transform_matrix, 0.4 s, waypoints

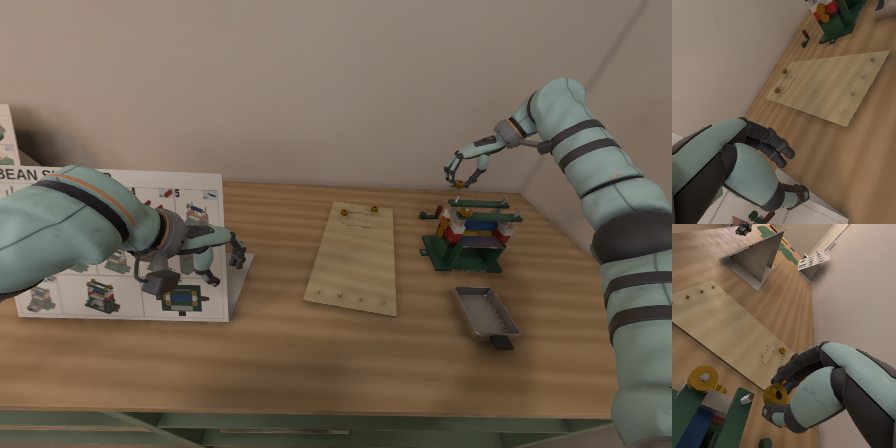R 589 -451 209, -2 0 -100, 52 85 -1, 18, tips 13 24 104, 20 54 105, 5 55 105. L 471 82 156, -1 0 -100, -76 65 1, 30, tips 12 -18 105, 20 -61 105, 5 -61 105. Base. Camera 193 -28 472, 74 -21 -64, -24 -97 4
right matrix: -0.852 0.524 -0.017 0.589 0.524 0.852 0.004 -0.451 0.017 -0.006 -1.000 0.209; gripper: 0.018; thumb: 0.013 0.024 0.104; index: 0.020 0.054 0.105; middle: 0.005 0.055 0.105
left matrix: -0.645 -0.764 -0.014 0.471 -0.764 0.645 0.002 0.082 0.007 0.012 -1.000 0.156; gripper: 0.030; thumb: 0.012 -0.018 0.105; index: 0.020 -0.061 0.105; middle: 0.005 -0.061 0.105
base: 0.000 0.000 0.000

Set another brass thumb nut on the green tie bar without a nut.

right matrix: -0.851 0.525 -0.002 0.574 0.525 0.851 0.000 -0.448 0.001 -0.001 -1.000 0.219; gripper: 0.003; thumb: 0.013 0.038 0.100; index: 0.019 0.048 0.103; middle: 0.005 0.047 0.102
left matrix: -0.645 -0.764 0.003 0.457 -0.764 0.645 -0.001 0.085 -0.001 -0.003 -1.000 0.163; thumb: 0.012 -0.019 0.105; middle: 0.005 -0.060 0.105
base: -0.003 0.001 0.000
